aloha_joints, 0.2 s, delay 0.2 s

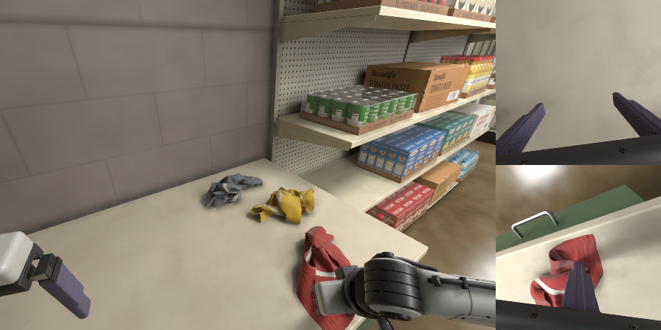R joints 74 49 -93 120 44 -72 -107, 497 -174 847, 50 5 -87, -10 99 0, 0. L joints 66 71 -44 136 87 -108 74, 361 308 1012, 25 7 -97, 27 -96 0, 128. Torso joints 356. Base. Head 0 27. Camera 161 0 1355, 89 0 -45, 0 -100 0
[1.150, 1.244, -0.760, 2.376, 1.511, -1.891, 1.297, 1.00, 1.284, 0.858, -1.618, 2.089, 0.772, -1.252, -1.873, 0.00, 0.356, 0.000, 0.000, 0.000, 0.000, 0.470]

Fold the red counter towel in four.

[1.150, 1.244, -0.760, 2.376, 1.511, -1.891, 1.297, 1.00, 1.276, 0.858, -1.622, 2.087, 0.761, -1.247, -1.868, 0.00, 0.356, 0.000, 0.000, 0.000, 0.000, 0.471]
